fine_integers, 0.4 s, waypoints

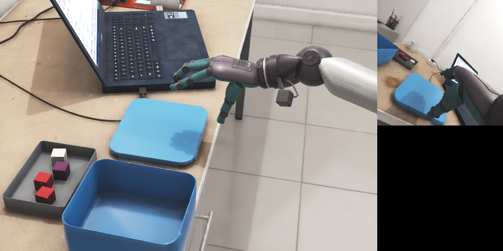R 569 -466 100, 57 0 -82, 82 0 57, 96, tips 15 -12 123, 21 106 124, 4 106 125, -13 107 122, -28 104 102. Camera 411 452 723, 15 -79 -59, -98 -21 2
56870,-46631,9983,18751,18746,5938,9600,1495,-1206,12305,2110,10569,12422,396,10636,12531,-1254,10673,12161,-2815,10439,10221

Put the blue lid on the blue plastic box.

56898,-46560,4641,18751,18750,5935,9600,1492,-1200,12307,2113,10562,12425,393,10631,12533,-1256,10666,12164,-2816,10434,10224
